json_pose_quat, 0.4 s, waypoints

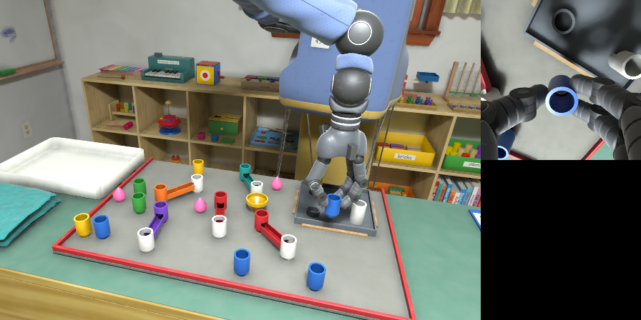R 643 136 117, 0 1 -100, -65 76 1, 21, tips 0 -24 176, 15 19 178, -15 21 178. Base. Camera 1354 229 548, -81 -38 -44, -44 90 3
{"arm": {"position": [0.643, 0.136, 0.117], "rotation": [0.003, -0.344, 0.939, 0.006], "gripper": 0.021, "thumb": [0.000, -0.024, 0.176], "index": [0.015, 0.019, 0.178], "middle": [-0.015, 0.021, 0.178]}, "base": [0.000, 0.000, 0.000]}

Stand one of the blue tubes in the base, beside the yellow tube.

{"arm": {"position": [0.586, 0.084, 0.111], "rotation": [-0.004, -0.343, 0.939, 0.008], "gripper": 0.006, "thumb": [0.000, -0.001, 0.166], "index": [0.015, 0.000, 0.171], "middle": [-0.015, 0.002, 0.171]}}
